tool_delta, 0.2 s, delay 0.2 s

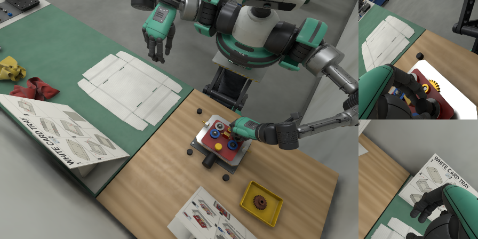R -38 407 463, 0 100 0, -54 0 -84, 23, tips 15 28 124, 24 66 126, 6 66 125, -10 40 66, -21 39 60. L 255 643 295, 0 100 0, 63 0 -78, 18, tips 15 -29 124, 24 -63 126, 6 -62 126, -10 -42 56, -22 -42 51. Base. Camera 766, 2 87 49, 100 -3 0

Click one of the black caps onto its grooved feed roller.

R500500500t500500500i500501500m500500500l500499500 L502500515500500500484t503469488i498517494m500516493r500499500l500500501 B500500500
